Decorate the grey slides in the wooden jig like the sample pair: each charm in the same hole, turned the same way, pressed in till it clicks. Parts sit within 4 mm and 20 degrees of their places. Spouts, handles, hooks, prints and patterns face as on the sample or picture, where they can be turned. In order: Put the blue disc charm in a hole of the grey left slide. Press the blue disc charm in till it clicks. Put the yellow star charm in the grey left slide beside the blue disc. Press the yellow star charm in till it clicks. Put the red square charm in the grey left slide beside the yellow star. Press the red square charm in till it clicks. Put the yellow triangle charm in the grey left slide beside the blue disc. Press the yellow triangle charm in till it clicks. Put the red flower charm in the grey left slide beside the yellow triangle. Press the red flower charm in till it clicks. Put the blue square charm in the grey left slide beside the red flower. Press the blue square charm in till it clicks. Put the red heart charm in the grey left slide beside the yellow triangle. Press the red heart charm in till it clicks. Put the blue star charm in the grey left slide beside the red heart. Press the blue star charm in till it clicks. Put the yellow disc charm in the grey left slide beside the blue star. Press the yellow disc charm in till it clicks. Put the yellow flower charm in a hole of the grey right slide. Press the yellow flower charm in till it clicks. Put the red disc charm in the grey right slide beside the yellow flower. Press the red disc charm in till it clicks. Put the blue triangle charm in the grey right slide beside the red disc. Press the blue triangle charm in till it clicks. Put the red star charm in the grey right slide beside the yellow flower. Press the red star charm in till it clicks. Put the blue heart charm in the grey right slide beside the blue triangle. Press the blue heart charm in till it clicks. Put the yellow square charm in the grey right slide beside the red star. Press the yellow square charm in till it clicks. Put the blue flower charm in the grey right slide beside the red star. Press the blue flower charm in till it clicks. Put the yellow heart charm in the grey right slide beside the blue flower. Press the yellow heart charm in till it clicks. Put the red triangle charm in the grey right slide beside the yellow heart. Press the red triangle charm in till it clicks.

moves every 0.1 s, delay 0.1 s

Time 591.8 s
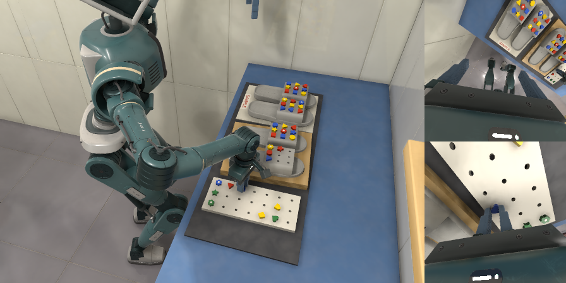C545 R519740435500600500442500418017e463663390 L529652569501600500510500400110e464611605

R499499500
R500492500
R501483501
R504472502500504500500e500490501
R509463505500508500500
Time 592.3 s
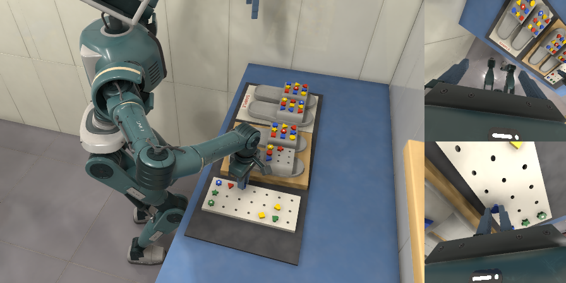C545 R519733436500600500441500419017e462661390 L529652569501600500510500400110e464611605

R521461511500512500500
R532465518499514501500
R541474523499515501500
R544483526500514500500
R542493525500513499500
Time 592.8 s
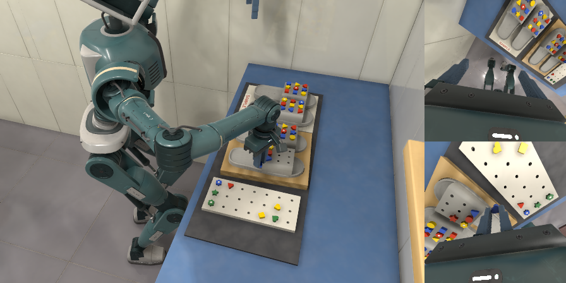C545 R536717445499600500423499436017e478654400 L529652569501600500510500400110e464611605

R537499522500512499500e531494529
R527505515500509499500e521495522
R516507508500505499500e512499513
R507505503500502499500
R501502501500501500500
